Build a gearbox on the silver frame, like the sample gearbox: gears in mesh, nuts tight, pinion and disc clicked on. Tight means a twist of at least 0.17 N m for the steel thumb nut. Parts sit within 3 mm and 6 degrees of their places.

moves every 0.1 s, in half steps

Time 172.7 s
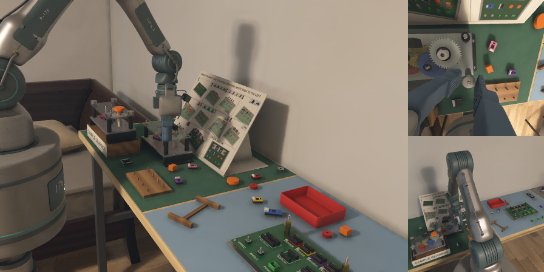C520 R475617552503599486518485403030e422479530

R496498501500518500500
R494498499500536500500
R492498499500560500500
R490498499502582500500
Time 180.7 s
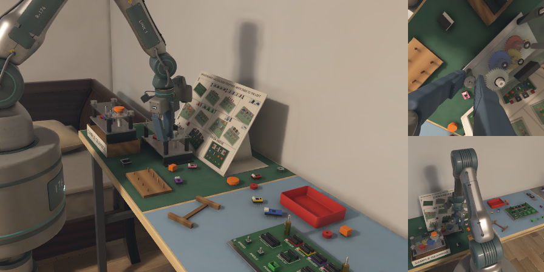C520 R476618559507599512551486585022e422476525

R502498496500514500492
R502498496500530500500
R504498495500536500500
R504498495500536500500
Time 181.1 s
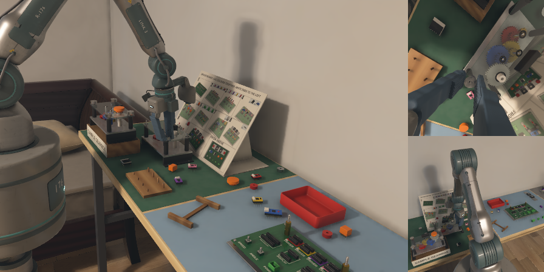C520 R477618558510599510568486572022e421476525

R503498495500536500500
R503498494500538500500
R502498494500538500500
R502498494500536500500
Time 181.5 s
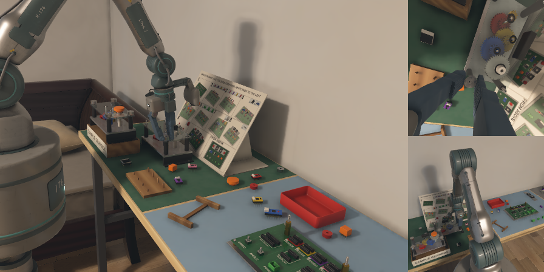C520 R477618558512599508583486554022e421476526

R502498494500530500500
R501498494498524499500
R503498495498518499500
R502498496501512498500
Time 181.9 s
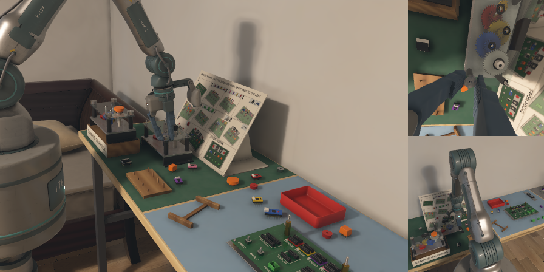C520 R477618557513599505592486537022e420476526

hold
hold
R501498496500510500500
R502498494500518500500
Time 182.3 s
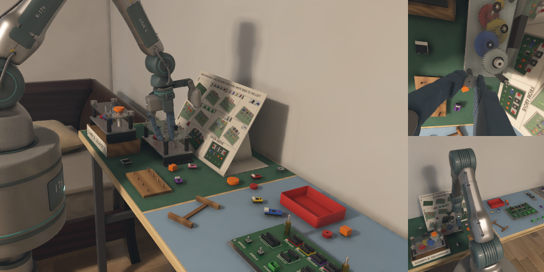C520 R478618557513599505594486531022e420476526

R502498494500518500500
R501498496500512500500
R501498496501506498500
hold
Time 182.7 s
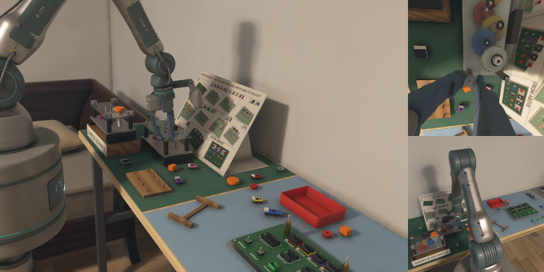C520 R478618557514599504596486525022e420476526

hold
R499498498500500500500
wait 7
R499498498500500500515
R499498498500500500508
hold
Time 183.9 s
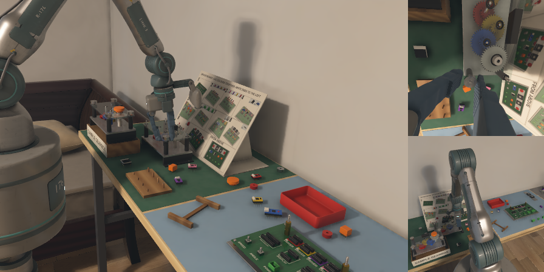C520 R478618557514599504596486525028e420476526

hold
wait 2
R500496500
R501496498500502500500
hold
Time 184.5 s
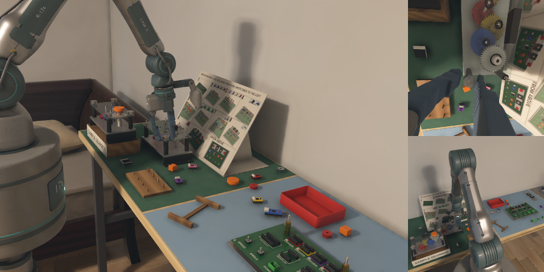C520 R478617557514599504596486524030e420476526

R499498498
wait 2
R498488500
R498472500
R494454515500490498500
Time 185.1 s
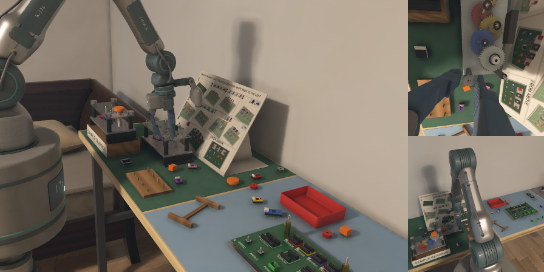C520 R478615557514599504596486524030e419475526

R486444538500474500500
R478454573498452501500
R473476603497432501500
R468494622499420502500
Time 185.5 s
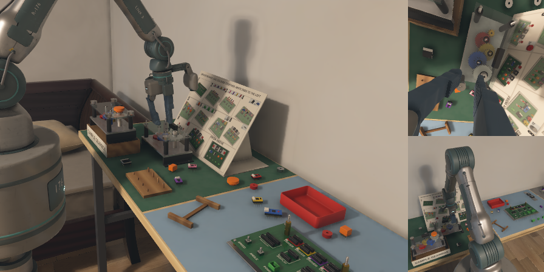C520 R474607571512599506583487553030e413473529

R466500626500418504500
R464500626499418504500
R465502623500416503500
R466512621500416500500
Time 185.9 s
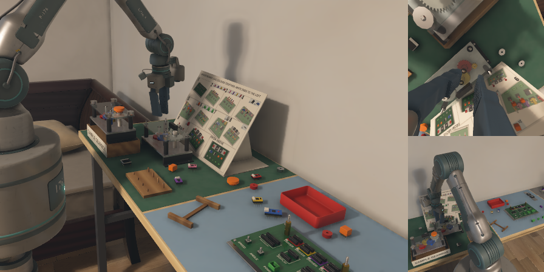C520 R468607598505599509538490592030e413479542

R468528617500416500500
R470544608500418502500
R474554594500422502500
R481550569500438500500
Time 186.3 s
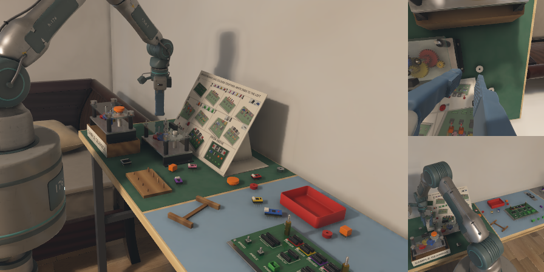C520 R462614619499600508487492599030e416492557

R487538544500460500500
R493520521502478501500
hold
R498500499
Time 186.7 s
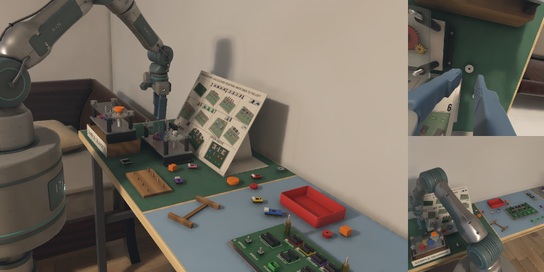C520 R460621628497600507460492591030e417498562

hold
hold
R499504497
R497516497
